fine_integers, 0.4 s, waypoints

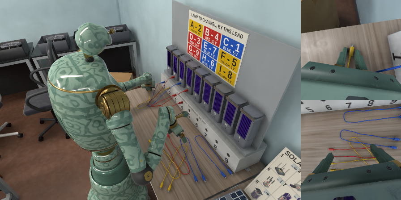R 360 -273 152, 37 1 -93, 0 -100 -1, 110. L 546 355 15, 27 42 -87, 84 -54 0, 24. Base. Camera -108 -829 981, 38 68 -63, 85 -53 -6
35954,-27299,15218,-30758,-51,-5970,11000,54588,35510,1537,-24752,-13483,-6603,2393,0,0,0

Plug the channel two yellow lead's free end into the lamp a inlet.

35966,-27288,15211,-30762,-53,-5971,11000,54607,35498,1003,-24728,-13468,-6639,893,5,0,0
